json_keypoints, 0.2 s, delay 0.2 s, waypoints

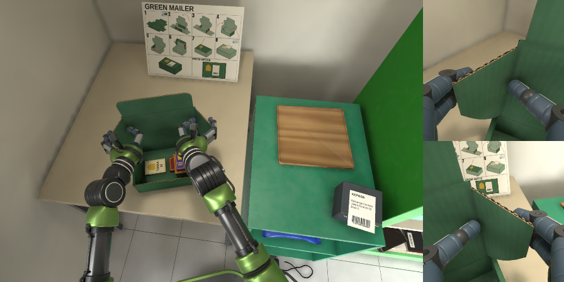R 645 -131 190, 87 -37 -32, -39 -92 0, 39, tips 0 -25 145, 12 31 147, -12 33 147. L 664 123 189, 92 20 -33, 21 -98 0, 42, tips 0 27 145, 12 -32 146, -12 -34 147. Base. Camera 193 -94 859, 49 -7 -87, -21 -98 -4
{"right": {"points": [540.4, -86.2, 228.6, 656.4, -103.8, 189.8, 633.0, -158.3, 189.8], "thumb": [0.0, -24.6, 145.3], "index": [11.5, 30.8, 146.8], "middle": [-11.5, 32.7, 147.3]}, "left": {"points": [553.5, 98.2, 228.4, 670.9, 92.3, 188.9, 657.5, 153.1, 189.2], "thumb": [0.0, 26.6, 144.5], "index": [11.5, -31.6, 146.3], "middle": [-11.5, -34.1, 146.8]}, "base": [0.0, 0.0, 0.000]}

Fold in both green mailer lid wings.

{"right": {"points": [527.7, -81.9, 229.7, 642.5, -101.6, 190.7, 622.3, -149.8, 190.6], "thumb": [0.0, -17.9, 145.3], "index": [11.5, 29.9, 146.8], "middle": [-11.5, 30.8, 147.1]}, "left": {"points": [542.1, 84.4, 230.0, 655.0, 102.3, 190.4, 646.4, 131.2, 190.4], "thumb": [0.0, 9.4, 140.2], "index": [11.5, -15.5, 143.0], "middle": [-11.5, -16.5, 143.6]}, "base": [0.5, -0.8, 0.001]}
